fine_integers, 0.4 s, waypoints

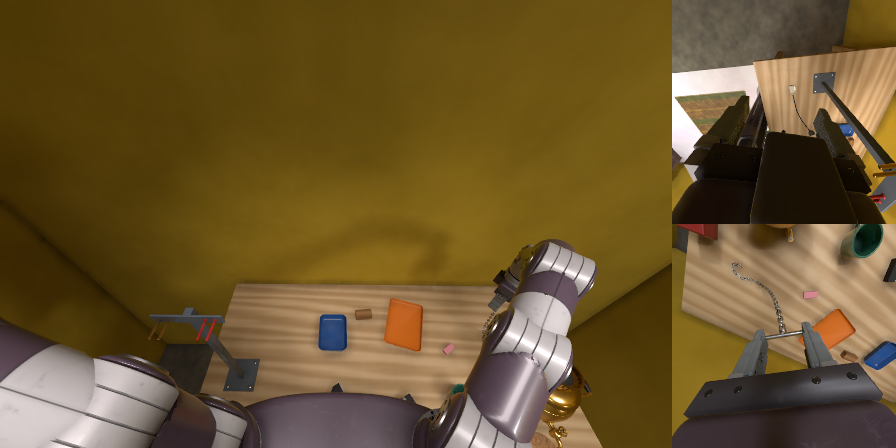R 459 -535 1088, 0 0 -100, -64 77 0, 49. L 127 497 1244, 0 0 -100, 96 -28 0, 94. Base. Camera 23 0 1862, 72 0 -70, 1 -100 0
45940,-53471,108815,10708,-29533,-25,4902,12711,49710,124401,25163,18777,-38,9400,0,0,0

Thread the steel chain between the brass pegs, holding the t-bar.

45967,-53467,109161,10744,-29528,-77,3813,12763,49746,124667,25157,18771,-60,9400,41,-3,0
